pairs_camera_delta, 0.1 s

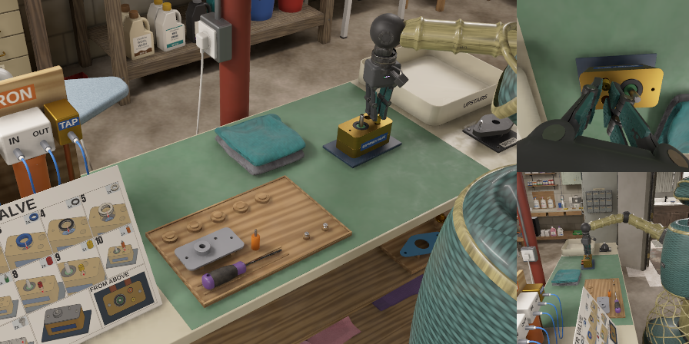R 317 -166 1787, -2 80 60, -95 17 -25, 14. Base. Camera 1043, 3 -80 -60

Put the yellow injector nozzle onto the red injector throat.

position x=-1 y=+5 z=+3 grip=-4 | base forward=+0 left=+0 turn_left=+0.0
